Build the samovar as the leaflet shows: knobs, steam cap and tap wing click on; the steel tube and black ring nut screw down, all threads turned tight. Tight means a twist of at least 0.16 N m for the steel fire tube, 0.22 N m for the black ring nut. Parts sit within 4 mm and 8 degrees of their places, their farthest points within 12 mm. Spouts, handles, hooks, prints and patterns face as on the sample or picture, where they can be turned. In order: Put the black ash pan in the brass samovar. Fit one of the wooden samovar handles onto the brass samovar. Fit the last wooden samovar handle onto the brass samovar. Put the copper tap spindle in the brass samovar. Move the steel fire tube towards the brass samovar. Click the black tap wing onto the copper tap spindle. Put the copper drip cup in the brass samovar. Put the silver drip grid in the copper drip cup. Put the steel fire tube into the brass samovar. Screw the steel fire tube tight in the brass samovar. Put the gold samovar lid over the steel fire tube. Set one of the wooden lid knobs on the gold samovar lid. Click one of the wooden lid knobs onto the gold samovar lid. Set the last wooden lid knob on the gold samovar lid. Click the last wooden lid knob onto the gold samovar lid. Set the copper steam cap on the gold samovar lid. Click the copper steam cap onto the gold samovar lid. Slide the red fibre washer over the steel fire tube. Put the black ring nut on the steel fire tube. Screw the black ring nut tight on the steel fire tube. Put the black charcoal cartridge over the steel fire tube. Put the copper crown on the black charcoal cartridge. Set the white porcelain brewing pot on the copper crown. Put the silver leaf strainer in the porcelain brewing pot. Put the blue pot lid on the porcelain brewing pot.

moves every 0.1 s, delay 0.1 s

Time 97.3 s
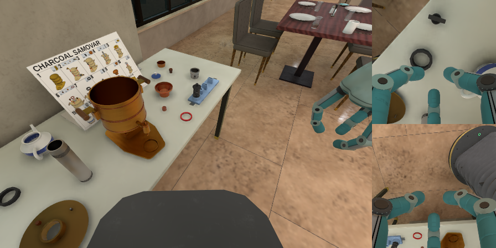C547 R576566304500600500408500460030t500477647i520511647m479512647e635528272 L348611305500600499426501567031t500524646i521488646m480488646e355553235

L477512493500478500500
L476511493501478501500
L476511493501477501500
L476511493501478501500
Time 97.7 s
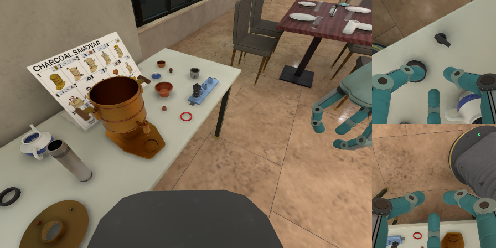C547 R576566304500600500408500460030t500477647i520511647m479512647e635528272 L339616303500600499410501544031t500524646i521488646m480488646e355554235

L479512494500480500500
L483512495500484500500
L489511497500488501500
L494508498500493501500
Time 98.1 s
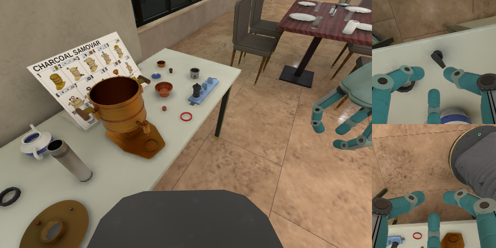C547 R576566304500600500408500460030t500477647i520511647m479512647e635528272 L331621301501600500402501521031t500524646i521488646m480488646e355554235

L498505499
L500502499500499500500
hold
L501498499
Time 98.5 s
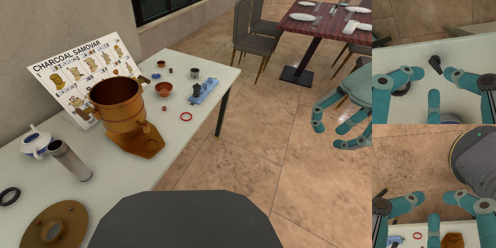C547 R576566304500600500408500460030t500477647i520511647m479512647e635528272 L330624301500600499401500516031t500524646i521488646m480488646e355554236

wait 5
L502498499
hold
hold
hold
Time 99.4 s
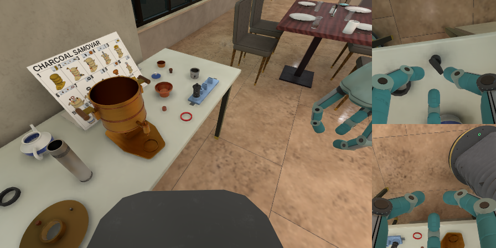C547 R576566304500600500408500460030t500477647i520511647m479512647e635528272 L330623301500600499401500516031t500524646i521488646m480488646e355554236

L500502499501498500500
L500507500501495500500
L500514499500491500500
L501519500500488500500
L501521499500490501500
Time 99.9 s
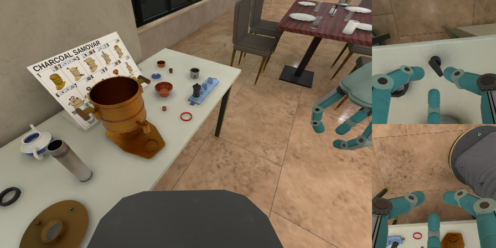C547 R576566304500600500408500460030t500477647i520511647m479512647e635528273 L330626301500600500401500511031t500524646i521488646m480488646e355555236

L501519499501494501500t500497500i497502500m503502500
L501514499t500496500i496502500m504502500
L501509499500499500500t500496500i496502500
Lt500496500i496502500m504502500
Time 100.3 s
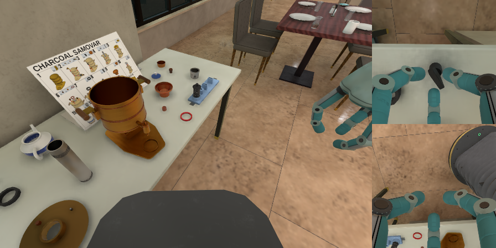C547 R576566304500600500408500460030t500477647i520511647m479512647e635528272 L330634301500600500400500501027t500521646i519489647m482489646e355555237

Lt500496500i496502500m504502500
Lt500496500i496503500m504502500
Lt500496500i496503500m504502500
Lt500496500i496503500m504502500
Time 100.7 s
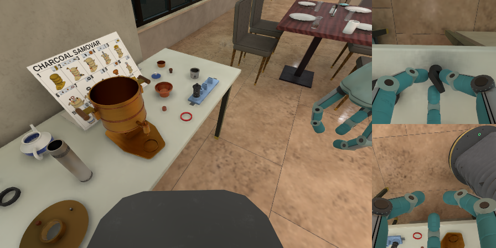C547 R576566304500600500408500460030t500477647i520511647m479512647e635528272 L330635301500600500400500501017t500516646i514492647m486492646e355555238

Lt500496500i495503500m504503500
Lt500501500i499500500m504503500
Lm505504500
Lm505504499
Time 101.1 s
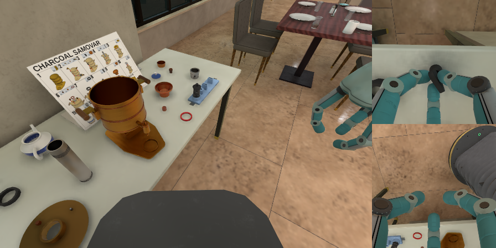C547 R576566304500600500408500460030t500477647i520511647m479512647e635528272 L330635301500600500400500501011t500515647i511493648m489493647e355555238

Lt500492497i491506496m507505496
Lt500480490i477514485m520512485
Lt500471482i468519472m530518472
Lt500469479i469520470m531520468
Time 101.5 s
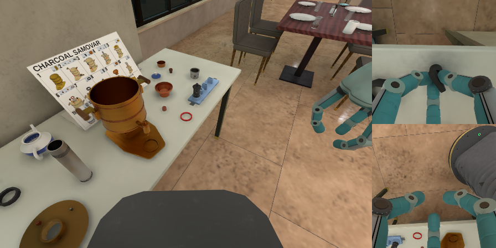C547 R576566304500600500408500460030t500477647i520511647m479512647e635528272 L330635301500600500400500501004t500514646i507495646m494495646e355555238

Lm531521469
Li469520469m530521469
hold
L501496500
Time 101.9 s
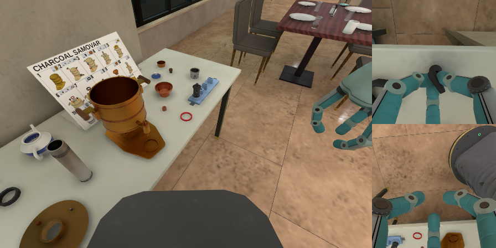C547 R576566304500600500408500460030t500477647i520511647m479512647e635528272 L330635301500600500400500501002t500512646i505495645m495495645e355555238

L502492500
L508485502501499500500
L515479505501498500500
L527474509500496500500
